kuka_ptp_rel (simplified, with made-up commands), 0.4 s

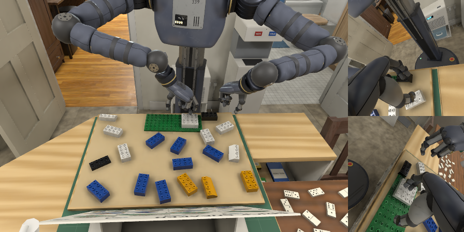R joints 81 27 -104 115 82 -48 -14, 357 19 74, 2 -12 -99, -18 98 -12, 72, tips 14 3 124, 24 90 125, 6 90 125, -10 40 66, -22 39 60. L joints 50 60 -64 117 106 -88 -86, 331 211 99, 0 0 -100, 74 67 0, 39, tips 15 -20 124, 24 -74 125, 6 -74 126, -10 -40 66, -21 -39 60. Torso joints 786. Base. Camera 1032 123 618, -75 -14 -65, -20 98 2

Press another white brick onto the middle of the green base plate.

R: PTP_REL {A1 2.22, A2 0.22, A3 0.40, A4 1.03, A5 2.05, A6 -0.54, A7 0.40}
R: GRIP(71.4)
L: PTP_REL {A1 0.01, A2 -0.04, A3 -0.01, A4 -0.09, A5 0.01, A6 -0.03, A7 -0.04}
L: GRIP(38.8)
